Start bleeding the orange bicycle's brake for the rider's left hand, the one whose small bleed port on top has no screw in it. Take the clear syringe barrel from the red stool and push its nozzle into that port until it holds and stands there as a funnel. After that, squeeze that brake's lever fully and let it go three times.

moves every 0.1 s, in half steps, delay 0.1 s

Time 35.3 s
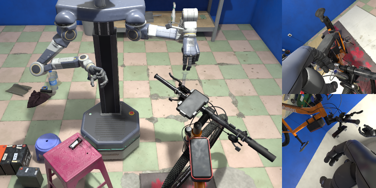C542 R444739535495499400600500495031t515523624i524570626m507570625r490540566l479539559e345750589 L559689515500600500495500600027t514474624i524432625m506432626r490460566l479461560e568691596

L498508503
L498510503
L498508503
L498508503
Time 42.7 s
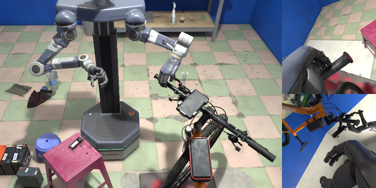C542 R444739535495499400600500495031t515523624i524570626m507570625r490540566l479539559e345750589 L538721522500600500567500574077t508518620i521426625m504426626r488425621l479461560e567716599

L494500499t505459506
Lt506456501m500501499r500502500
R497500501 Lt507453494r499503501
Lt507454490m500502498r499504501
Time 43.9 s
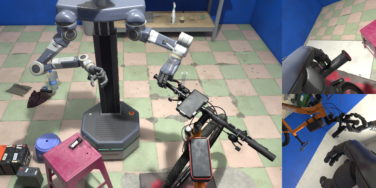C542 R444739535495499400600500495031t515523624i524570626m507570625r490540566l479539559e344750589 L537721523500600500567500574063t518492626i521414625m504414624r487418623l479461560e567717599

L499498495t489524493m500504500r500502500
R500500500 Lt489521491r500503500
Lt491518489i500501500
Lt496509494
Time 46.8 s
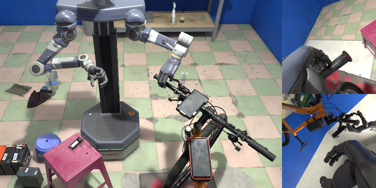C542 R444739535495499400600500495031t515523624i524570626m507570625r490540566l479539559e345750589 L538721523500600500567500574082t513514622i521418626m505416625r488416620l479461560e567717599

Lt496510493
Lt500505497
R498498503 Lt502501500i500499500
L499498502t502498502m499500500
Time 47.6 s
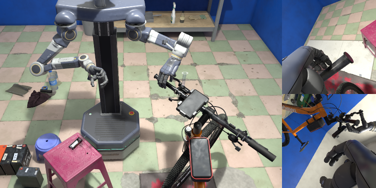C542 R444739535495499400600500495031t515523624i524570626m507570625r490540566l479539559e345750589 L537721522500600500567500574094t507527615i521418626m504418625r487418621l479461560e567716599

Lt502482508
Lt503478507
Lt505471507
Lt506458507
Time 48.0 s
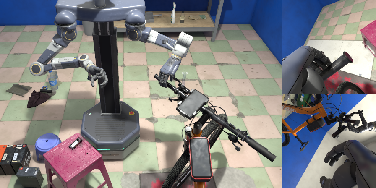C542 R445739535495499400600500495031t515523624i524570626m507570625r490540566l479539559e345750589 L538720523500600500567500574074t509514621i521426626m504426625r487425622l479461560e567716599

R497500501 Lt506457503
Lt507453496m500502499r500502500
Lt507453491i500501499m500503499r500504500
L494500499t507455486m500504499r501505499
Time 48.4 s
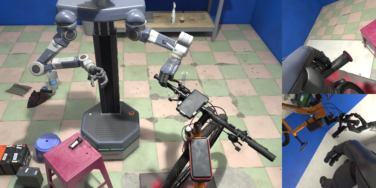C542 R445739535495499400600500495031t515523624i524570626m507570625r490540566l479539559e345750589 L538721523500600500567499574041t514481626i521426626m504425625r487424622l479461560e567716599

Lt506457482m500505499r501507499
Lt505459478m500506499r501508498
Lt502480490i500493500m500496500r500499499
Lt496517501i500487499m500490499r500495499
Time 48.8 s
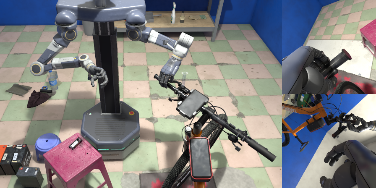C542 R445739535495499400600500495031t515523624i524570626m507570625r490540566l479539559e344750589 L538722523500600500567500574023t518463623i521426625m504426625r488423622l479461560e567717599

Lt493527505i500486499m501488499r500493500
Lt492528503i500497500m500493500r500493500
Lt491523498i500503501m500501501r500498501
Lt490526491i500505501m500504501r500502500
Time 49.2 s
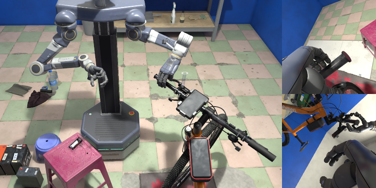C542 R444739535495499400600500495031t515523624i524570626m507570625r490540566l479539559e344750589 L537720523500600500567500574073t516503625i521414624m504414625r488415621l479461560e567717599

L499500495t490524488i500503500m500504500r500504500
hold
Lr500501500
Lt500502498
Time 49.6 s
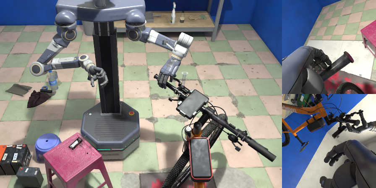C542 R445739534495499400600500495031t515523624i524570626m507570625r490540566l479539559e345750589 L537721522500600500567500574095t506528614i521418625m504419625r488419622l479461560e567716599

R498498503 Lt501500500r500499500
L498498503t501499501
hold
L497496501i500500501
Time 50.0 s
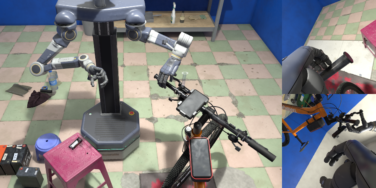C542 R444739535495499400600500495031t515523624i524570626m507570625r490540566l479539559e345750589 L537721522500600500567500574096t506530614i521418625m504419625r488418622l479461560e567716599

L499488502
L498476503
L498458503
L498444503e505456487
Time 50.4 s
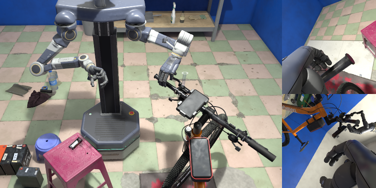C542 R444739535495499400600500495031t515523624i524570626m507570625r490540566l479539559e345750589 L537717522500600500567500574095t506529614i521418626m504419625r488418622l479461560e567715598

L498436511
L500436523
L505442544e513456530
L510448563e520444565
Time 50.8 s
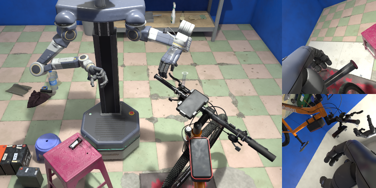C542 R444739534495499400600500495031t515523624i524570626m507570625r490540566l479539559e345751589 L538704525500600500567500574095t506529614i521418626m504419625r488418622l479461560e568706597

Re500502500 L512452579e518448577
L512454583e511456580
L510456579e505464567
L509460572e501478554
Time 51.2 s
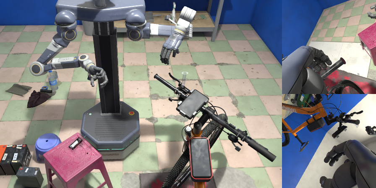C542 R444739535495499400600500495031t515523624i524570626m507570625r490540566l479539559e345750589 L541694542500600499567500574095t506529614i521418626m504419625r488418622l479461560e572695612

L508470555
L504480537
L501490519
hold
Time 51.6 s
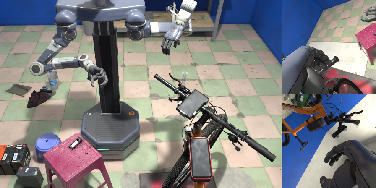C542 R444739535495499400600500495031t515523624i524570626m507570625r490540566l479539559e345750589 L542688552500600499567500574095t506529614i521418626m504419625r488418622l479461560e572692621

hold
hold
hold
L498498503
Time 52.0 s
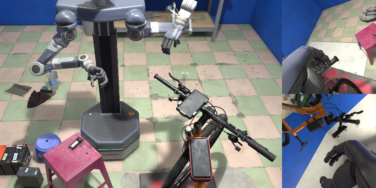C542 R444739535495499400600500495031t515523624i524570626m507570625r490540566l479539559e345750589 L542688552500600500567500574095t506529614i521418626m504419625r488418622l479461560e572692621

hold
hold
hold
hold
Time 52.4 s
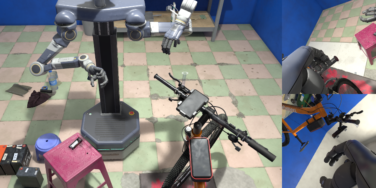C542 R444739535495499400600500495031t515523624i524570626m507570625r490540566l479539559e345750589 L542688552500600500567500574095t506529614i521418626m504419625r488418622l479461560e572692621

hold
hold
hold
hold
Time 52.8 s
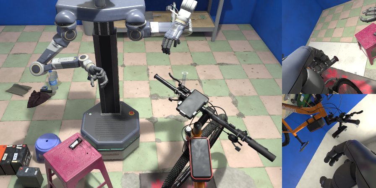C542 R444739535495499400600500495031t515523624i524570626m507570625r490540566l479539559e345750589 L542688552500600500567500574095t506529614i521418626m504419625r488418622l479461560e572692621

done
